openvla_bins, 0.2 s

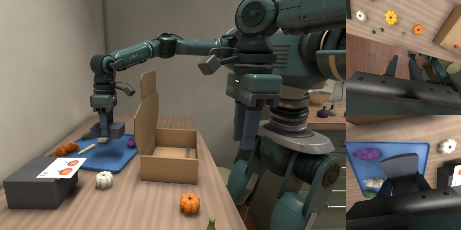R -218 47 688, -3 96 26, 2 26 -96, 54. L 132 44 386, -3 96 27, -9 -27 96, 30. Base. Camera 337, 2 -97 -26

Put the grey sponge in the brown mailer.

133 121 140 128 129 126 123 128 128 128 128 128 128 70 128 128 128
